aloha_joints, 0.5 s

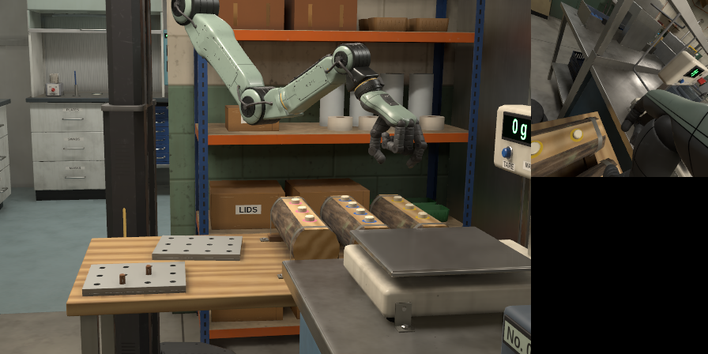R joints 49 42 76 2 -82 -4, 590 -537 1047, -1 0 -100, 72 -70 -1, 38, tips 19 17 139, 20 96 140, 8 53 89, -13 48 79. Torso joints 705. Base. Camera 294 -2102 1302, 0 98 -18, 100 0 1
[0.848, 0.741, 1.333, 0.042, -1.436, -0.067, 0.33, 0.019, 0.017, 0.139, 0.020, 0.096, 0.140, 0.008, 0.053, 0.089, -0.013, 0.048, 0.079, 0.705, 0.000, 0.000, 0.000]

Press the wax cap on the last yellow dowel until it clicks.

done
